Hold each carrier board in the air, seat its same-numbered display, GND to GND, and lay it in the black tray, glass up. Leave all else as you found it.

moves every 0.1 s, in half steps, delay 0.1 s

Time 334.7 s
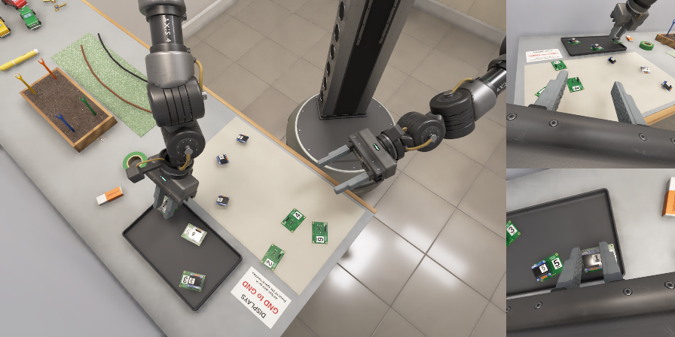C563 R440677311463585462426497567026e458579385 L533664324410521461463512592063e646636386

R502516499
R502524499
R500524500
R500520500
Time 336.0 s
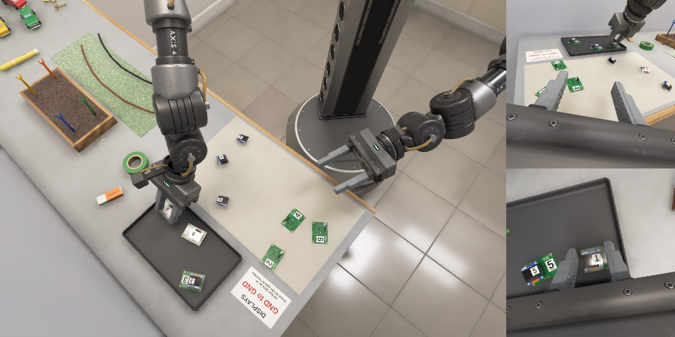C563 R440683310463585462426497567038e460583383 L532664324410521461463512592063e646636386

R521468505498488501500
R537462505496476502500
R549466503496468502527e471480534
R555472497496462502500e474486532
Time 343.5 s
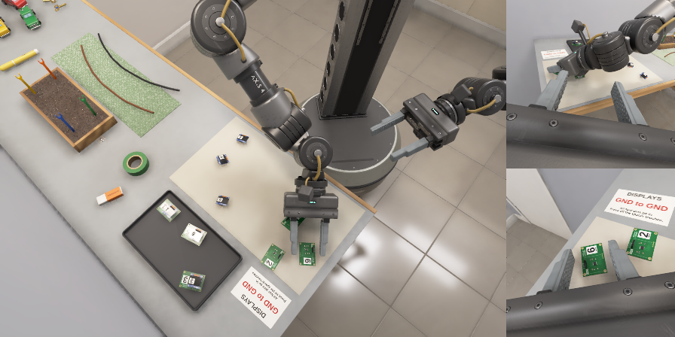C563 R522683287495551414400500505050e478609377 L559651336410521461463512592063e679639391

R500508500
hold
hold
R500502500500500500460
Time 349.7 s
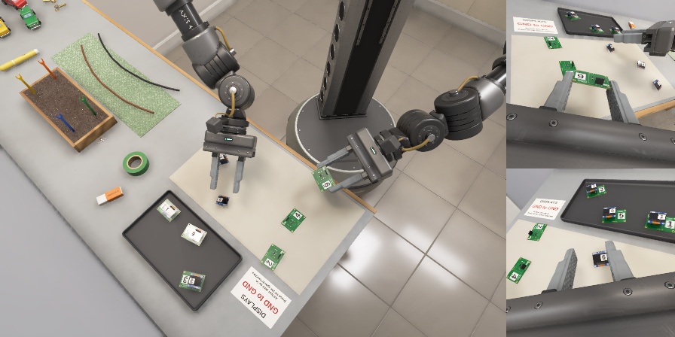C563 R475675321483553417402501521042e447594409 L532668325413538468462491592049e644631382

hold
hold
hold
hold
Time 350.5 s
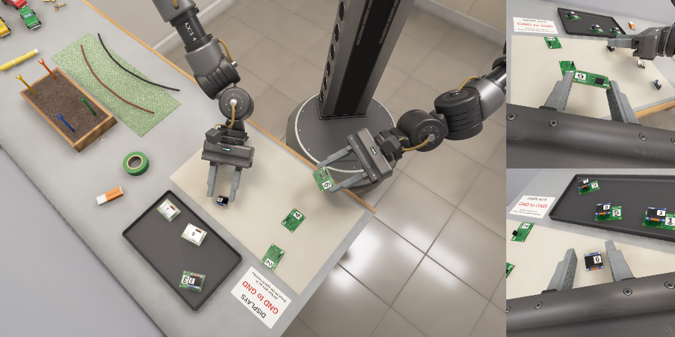C563 R473680318480553418403500523042e449597406 L532668325413538468462491592049e643631382

R501522493
R500516496
hold
hold
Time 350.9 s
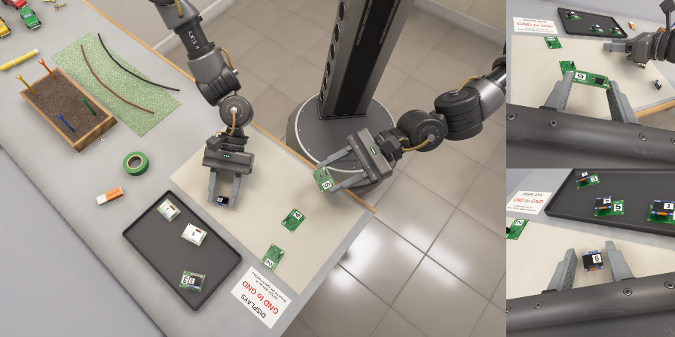C563 R473684317480553418403500523042e451600404 L532668325413538468462491592049e643631382

hold
R501500502500502500460
R500500500500502500460
R500500500500500500460
R500498500500500500468
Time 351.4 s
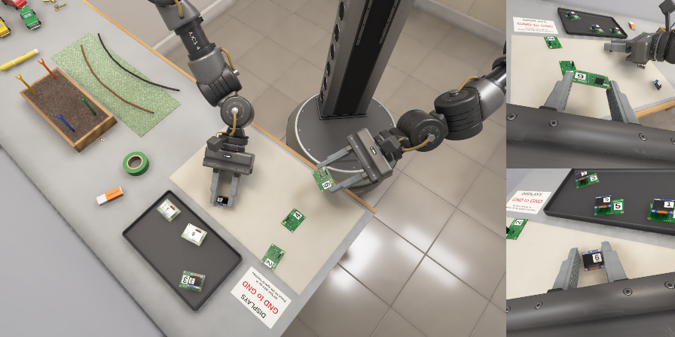C563 R473684317479553418403500524026e451601404 L532668325413538468462491592049e643631382

hold
hold
R501490502498498501500 L501496502500502500500
R504472503498496501500 L499490503499506498500
R513450507498486501500 L498476505495512496500
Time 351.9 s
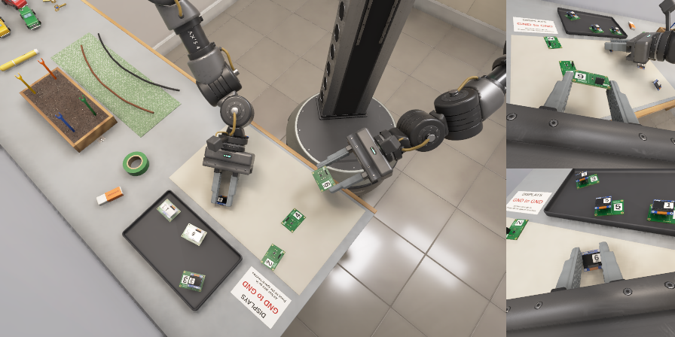C563 R473684317480553418403500524026e451600405 L532668325413538468463491592049e644631382

R528432510499474503500 L497464511490520494500
R537426514497466504500 L496452514487528493500
R541430516497462504500 L494448515487532493500
R542440518496458502500 L494446515486532492500
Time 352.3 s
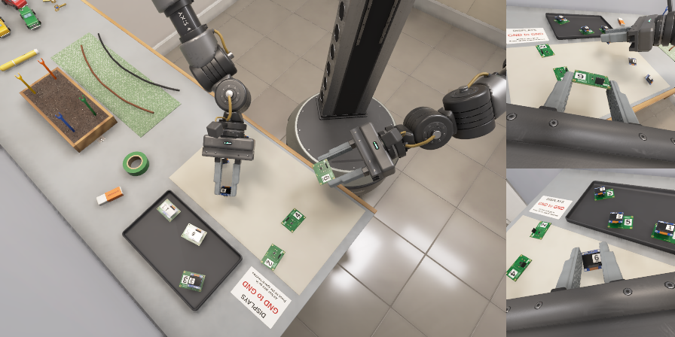C563 R479670319494551414400498505026e444590412 L531660327410539479477500597049e645622375

R543446516496458502500 L494446515486532492500
R543450516496460502500 L494446515485530494500
R543450516496460502500 L496448514486530496500
R544454517496458502500 L497458511489524497500
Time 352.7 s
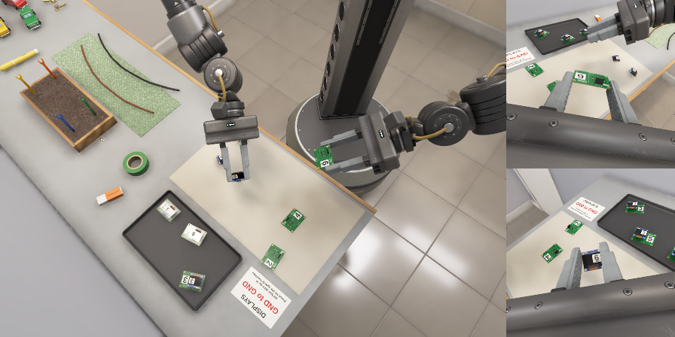C563 R486660322515550415402496481026e441585418 L530650330410542493496509600049e644613370

R543456516495460503500 L498468508492518498500
R543460516495460503500 L497482506495510498500
R543462516496460502500 L499492503497504499500
R541462516496460500500
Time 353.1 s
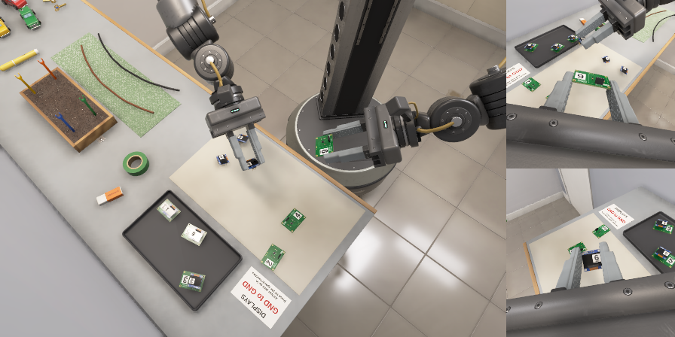C563 R496650326540548422413492451026e439579423 L529643331410544502510516598049e642605366

R543464516496460500500
R544464515496460500500
R544466515496460500500
R544470515496460500500
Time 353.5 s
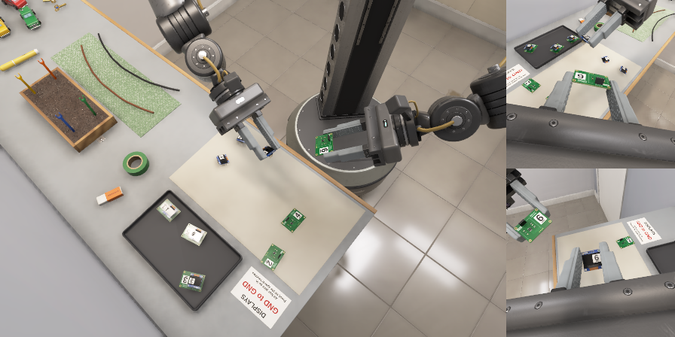C563 R505643329560545434430490429026e439577423 L529643331410544502510516598049e642605366

R544472515496460500500
R544472515496460500500e506490469
R547474515497460499500e509490466
R548476513496460497500
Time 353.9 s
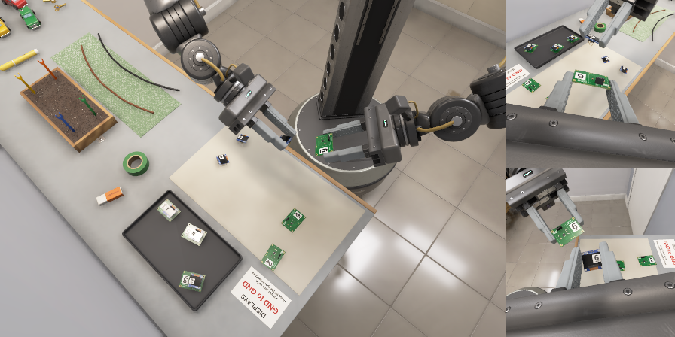C563 R512638332575544450450488414026e439577420 L529643331410544502510516598049e642605366

R549482514496460497500
R547486511495462498500
R548492508495466498500
R541502505497474499500
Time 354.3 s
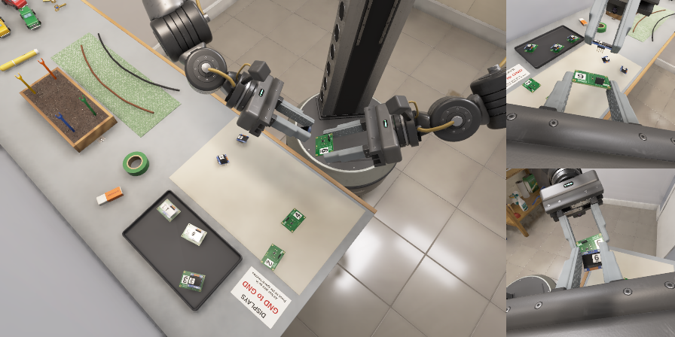C563 R522633335586541472475485404026e442576412 L529643331410544502510516598049e642605366

R533512502500482500500
R521514500500490500500
R509510500
hold
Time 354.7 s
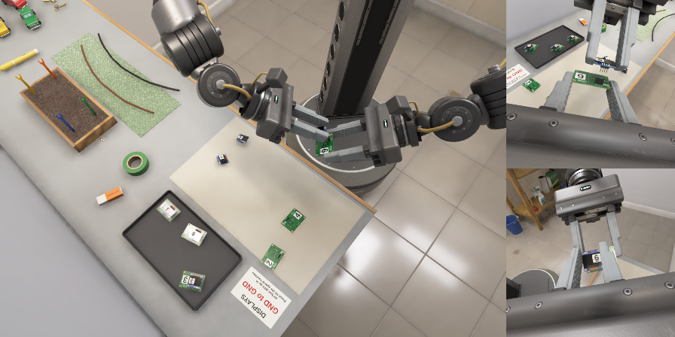C563 R529635335590541484489484402026e445577404 L529643331410544502510516598049e642605366

hold
hold
R500502500
R501504497
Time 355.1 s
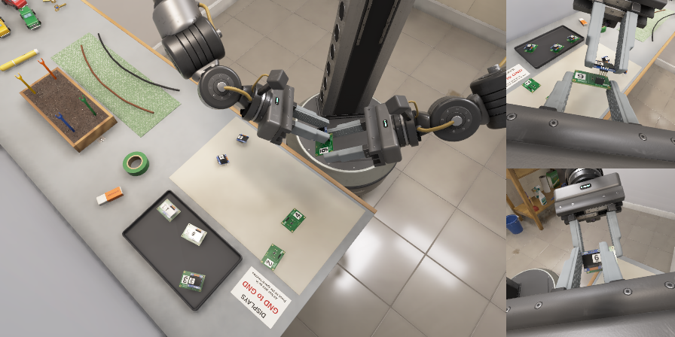C563 R529636335590541484489484402026e446578404 L529643331410544502510516598049e642605366

R503504496
R504504498
hold
R503504501
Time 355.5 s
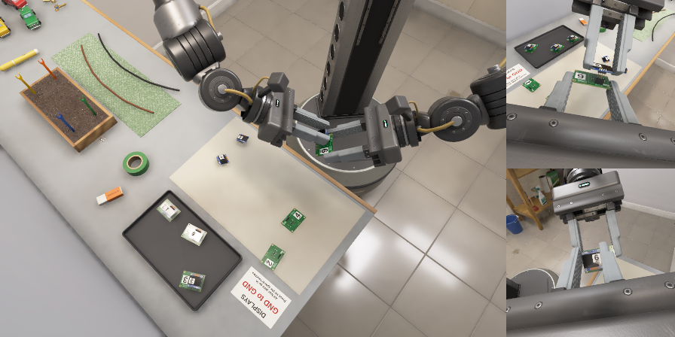C563 R529636335590541484489484402026e446578403 L529643331410544502510516598049e642605366

hold
hold
hold
R503504501
R504508500
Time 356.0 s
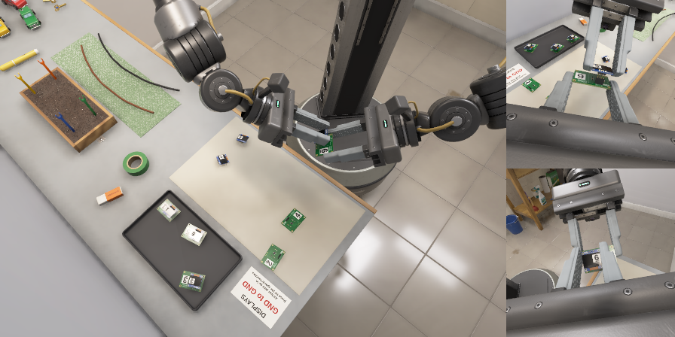C563 R530637335590540484489484402026e446578403 L529643331410544502510516598049e642605366

R508512498
R508516498
R510516497
R508518498
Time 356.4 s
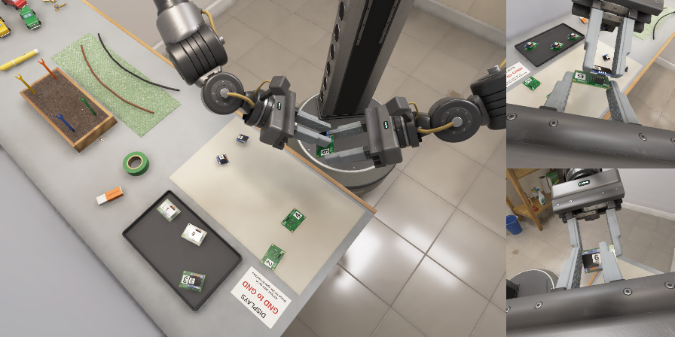C563 R530638334590540484489484402026e447579402 L530644331411545502510516598049e643605366

hold
hold
R499500503
R497492504
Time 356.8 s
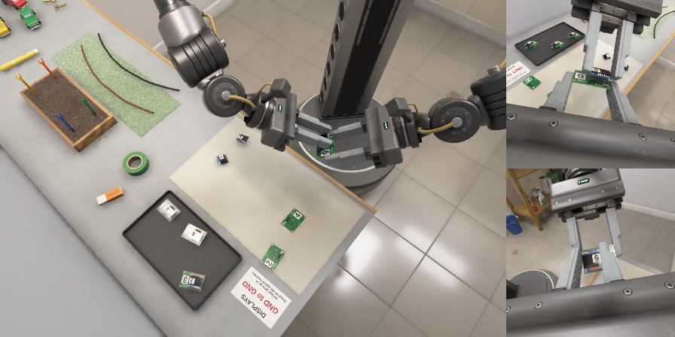C563 R531639334590540484489484402026e447580401 L530644331411545502510516598049e643605366

R497492504
R498494501
hold
hold
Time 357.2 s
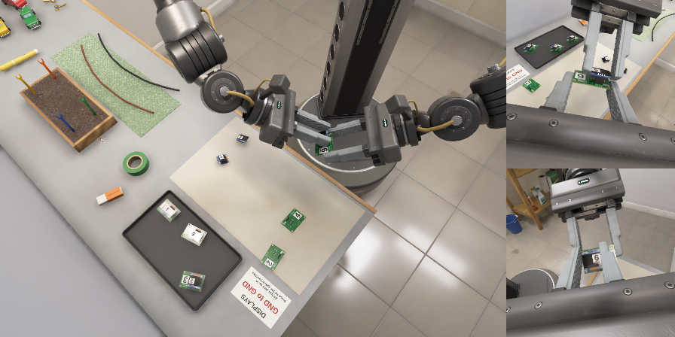C563 R530638334590541484489484402026e446579402 L529643332410544502510516598049e642605366

hold
L502500499500500500514
hold
hold
L501502502
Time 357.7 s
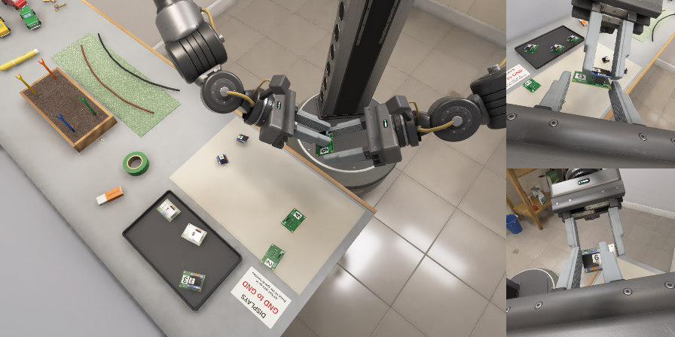C563 R530638334590541484489484402026e446579402 L529643331410544502510516598062e642605366

R494494501500502500500
R479484500501504502500
R459480491503512505500 L504496500
R439486476505522509500 L509494500
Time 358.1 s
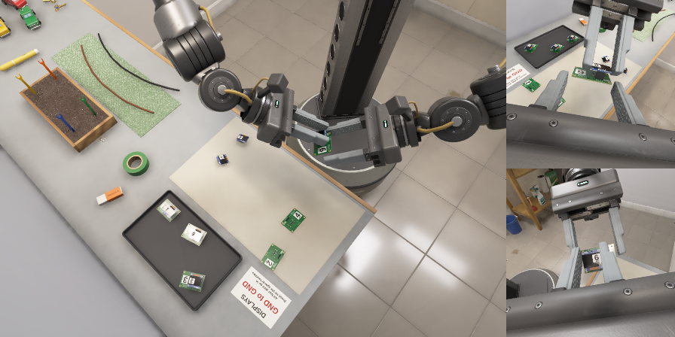C563 R528636334589541483488484402026e446578404 L529643331410544502510516598063e642605366

R432498462507530512500 L518490499
R431510453508536514500 L528486501
R437520448508538514500 L531486499
R444528446509536513500 L524490498
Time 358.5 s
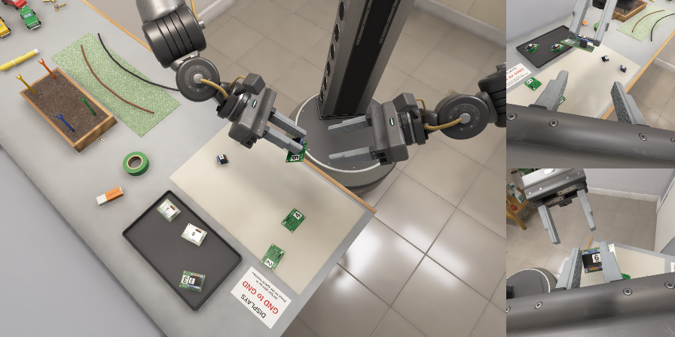C563 R515635327581549468470487405026e443576409 L532641331410544502510516598063e646605366

R445532446511536512500 L513492500
R444536444511536512500 L504496500
R444540444511538512500
R449542444513536511500
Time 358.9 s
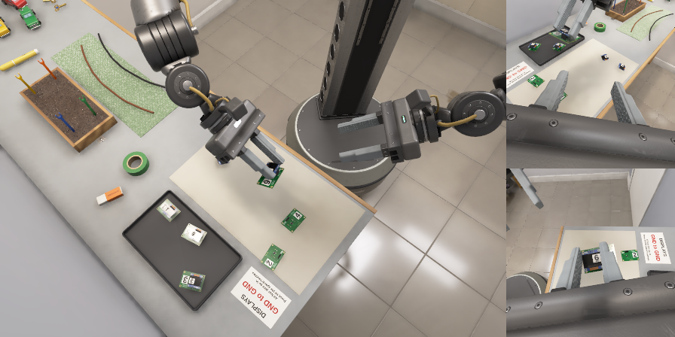C563 R503642316567558453448490415026e444576407 L536640331410544502510516598063e650605365

R452544444514536508500e518504465
R453544443514536508500 Le497506504
R451546443514538508500
R452552444515536508500
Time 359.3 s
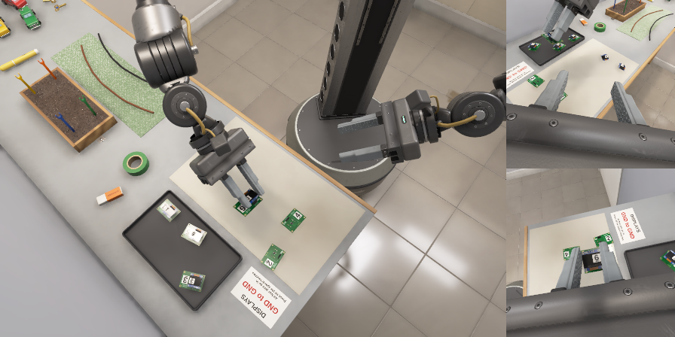C563 R493651304550567444429494430026e447578400 L536640331410544502510516598063e650605365

R452554442515536508500
R454558441515536506500
R454564441516536505500
R456570444515536503500
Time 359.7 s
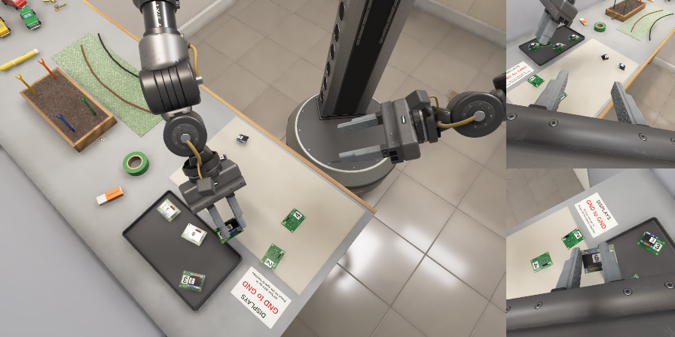C563 R483662293532575442414497450026e454582390 L536640331410544502510516598063e650606365

R466566455513530502500
R478554469508520502500
R490536485
hold
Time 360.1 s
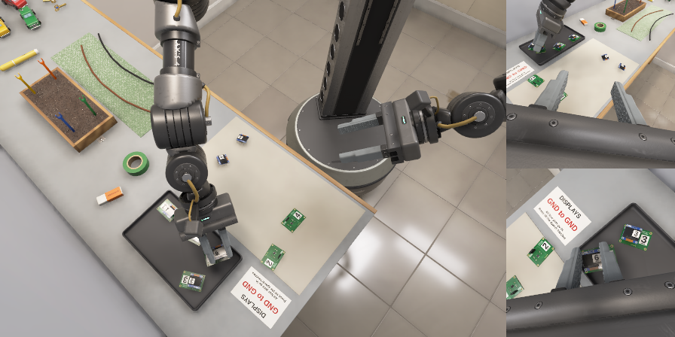C563 R475676283519581444405500469026e467590378 L536640331410544502510516598063e650606365

hold
R500498500500500500500
hold
hold
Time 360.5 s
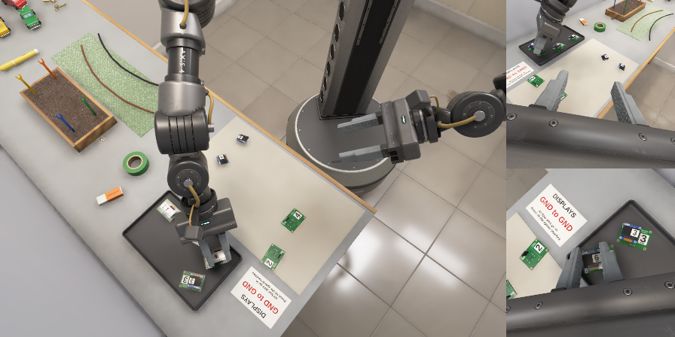C563 R475677283518581444405500469026e467591378 L536640331410544502510516598063e650606365

hold
hold
R501508502
R501516502
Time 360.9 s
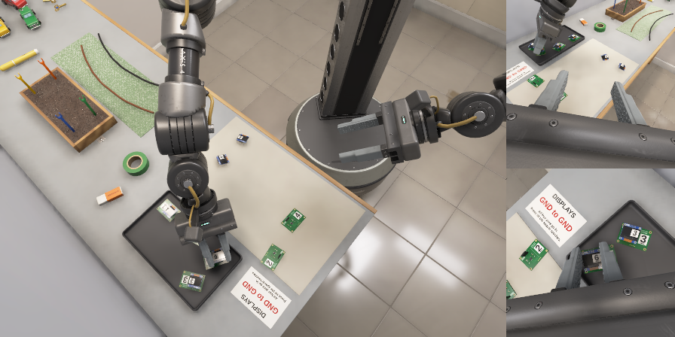C563 R475677282518581444405500469026e468591377 L536640331410544502510516598063e650606365

R500524500
R500526500
R503522501
R500512500500502500512
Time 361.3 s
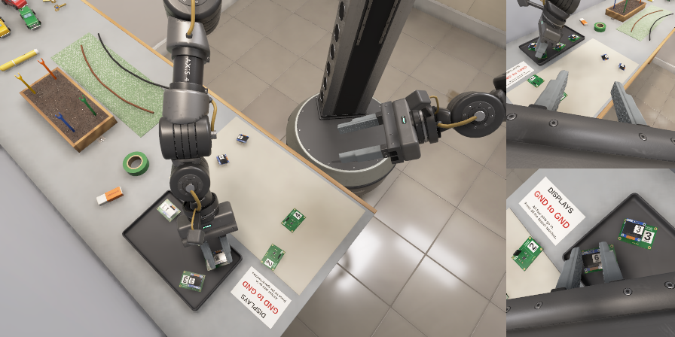C563 R475682283518581444405500469026e470594377 L536640331410544502510516598063e650606365

hold
hold
hold
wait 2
R503484505500498500500 L503504501501494502500
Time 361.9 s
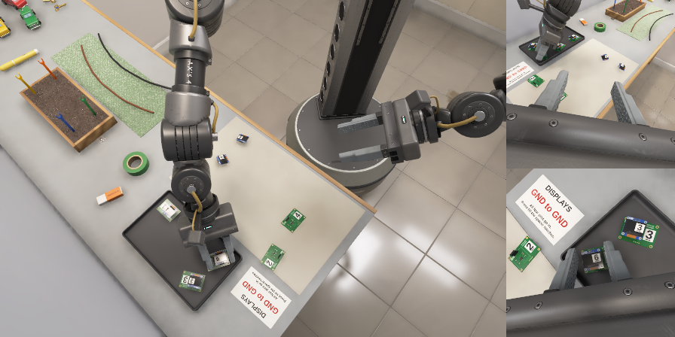C563 R475683282518581444405500470038e470595376 L536640331410544502510516598063e650606365

R506466511497494499500 L504510498504488503500
R516450516495484498500 L507518496506478503500
R530446518491474496527 L509524495508470507500
R541456516488468495500 L509530495507466510500
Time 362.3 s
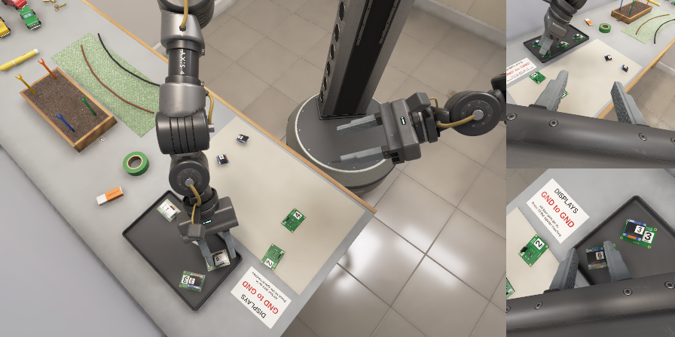C563 R477676285523579443407500462038e464589381 L536642330410542494499513599063e653613369

R545470512487464493500 L507530492507464510500
R549486510489462492500 L506532490507462510500
R549494507488464491500 L503532489507462510487
R551504506490464490500 L503532489507464510500
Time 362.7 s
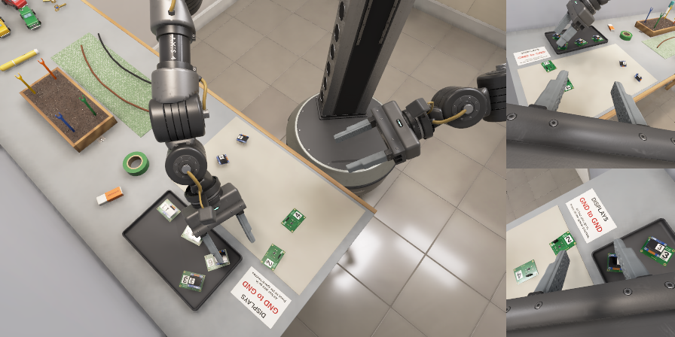C563 R487670287540573445420499440065e462589382 L538649329411537473473506596063e656626377

R554510503490464490500 L500530488505466509500
R555518497490464490500 L493526488504474507500
R555528497493468490500 L490520490503482505500
R545532494496478493500 L492510493
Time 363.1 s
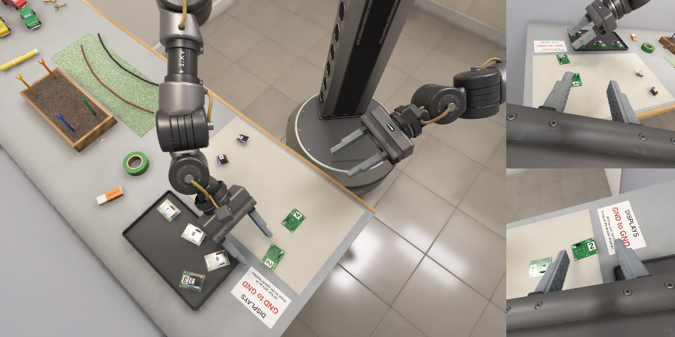C563 R496672288557566451435500424065e467593379 L537654327416534457455501589050e654633382

R531532494497486495500 L499506498500496500500
R516518496
hold
hold
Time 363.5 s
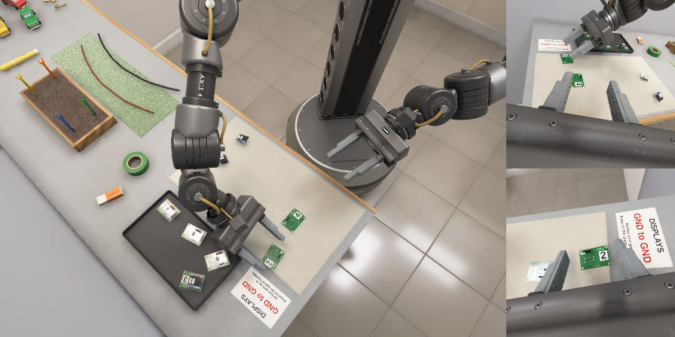C563 R503678286565563457444500417065e476600374 L537656326418533454451500587050e652635384

R500500500
hold
R502504499
R504510498
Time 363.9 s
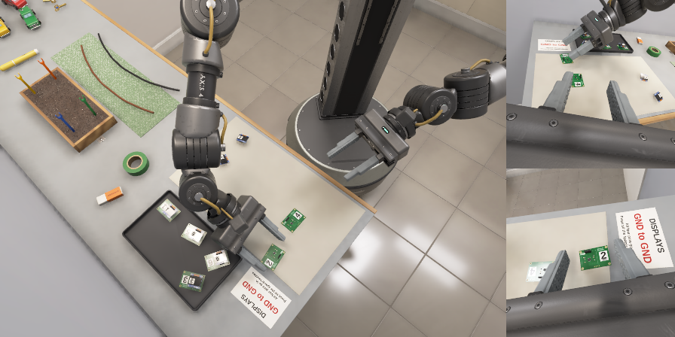C563 R503678286565563457444500417065e476600374 L536656326418533454451500587050e652635384

R507520496
R508528493
R508528493
R505520497
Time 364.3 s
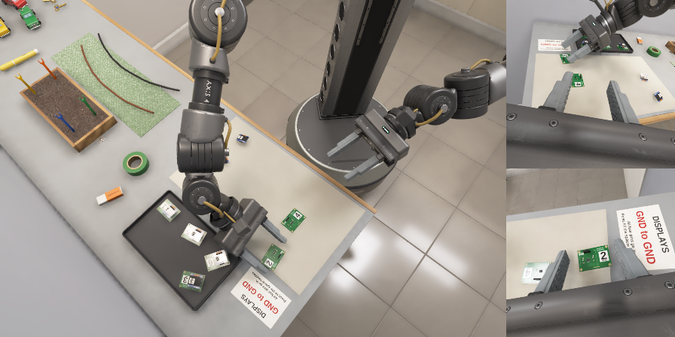C563 R504683285565563457444500417065e482605372 L536656326418533454451500587050e652635384

R502512499
hold
hold
hold
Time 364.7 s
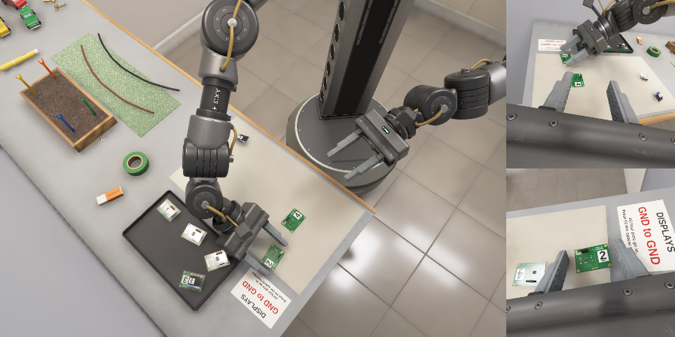C563 R505685285565563457444500417065e484607372 L536656326418533454451500587050e652635384

R500500500500500500460
R500500500500500500460
R500500500500500500460
R500500500499500503460
R502500499498500501490
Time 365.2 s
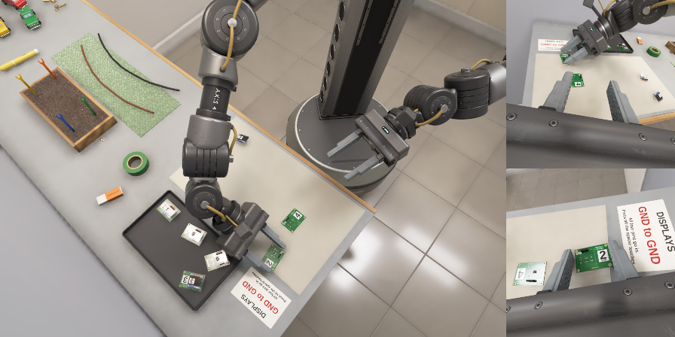C563 R504685285565563457444500417049e484607372 L536656326418533454451500587050e652635384

R501500502500500500490
R501492502500502500490
R502478504
R506456511502504499500
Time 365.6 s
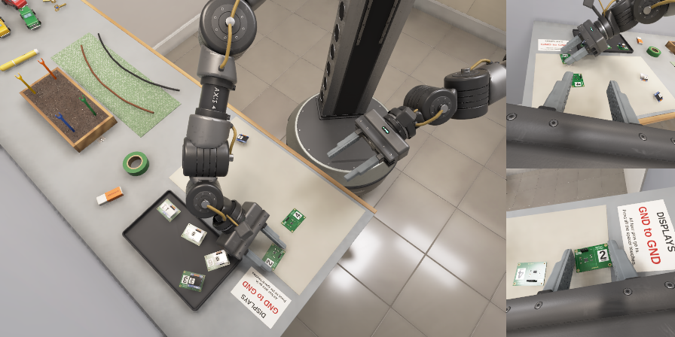C563 R505685285564563456444500417049e482606372 L537656326418533454451500587050e652635384

R514434526505508497500
R522424545506514494500
R531424561508518493500
R538430570509522491500
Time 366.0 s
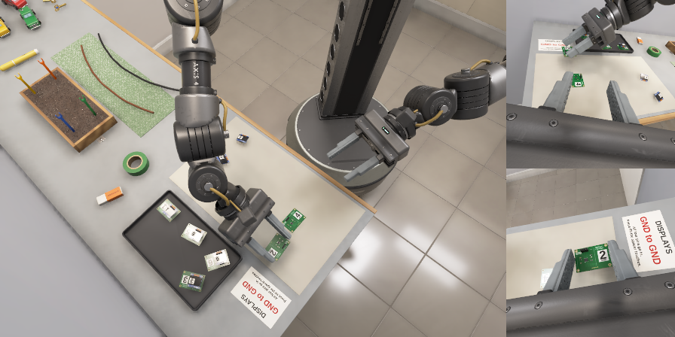C563 R508671292562563453437503422049e462592383 L536656326418533454451500587050e652635384

R545440574509524491500
R548448576510524490500e450470559
R551454577509526488500e460472552
R555462575509526488500e469484544 L500500500
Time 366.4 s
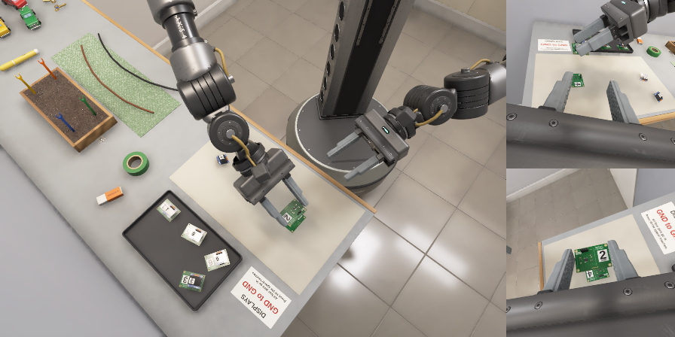C563 R515660305557563447426511433049e453587393 L536656326418533454451500587050e652634384

R558472573509528488500e480498534
R555484554508522489500e491504516
R544500526502514492500
R529508507503508496500
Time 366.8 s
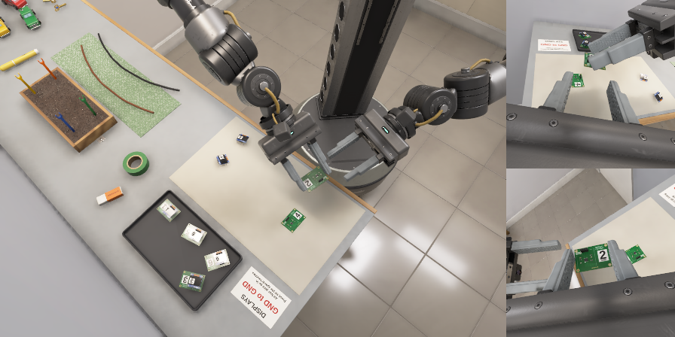C563 R526654319552562441416521449049e449585400 L536656326418533454451500587050e652634384

R513506500
hold
hold
hold
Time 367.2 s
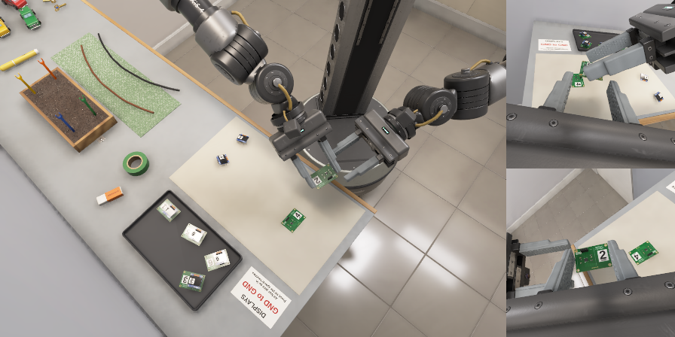C563 R530655320550562439415523452049e450587398 L536656326418533454451500587050e652634384

L493502495
L485506490501500502500
L475512484
L470514482
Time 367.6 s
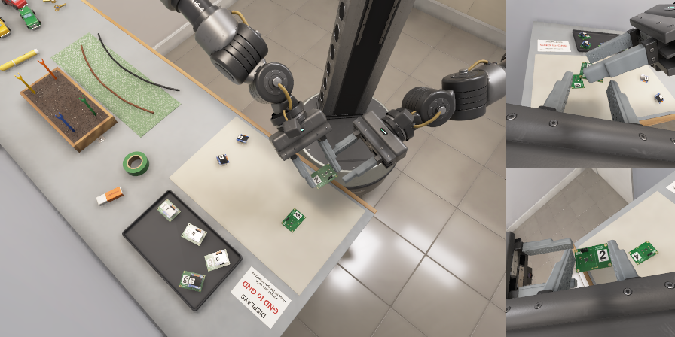C563 R530655320550562439415523452049e450587398 L535656325418533454451500587050e650634383

L474510485
L483506489
hold
L499500498
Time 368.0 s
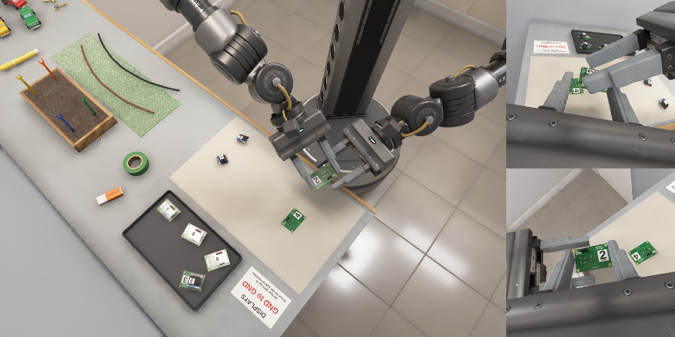C563 R530655320551562439415523452049e450587398 L530658322418533454451499587050e643632383

hold
L500500500500500500460
L500500500500500500460
L500500500500500500460
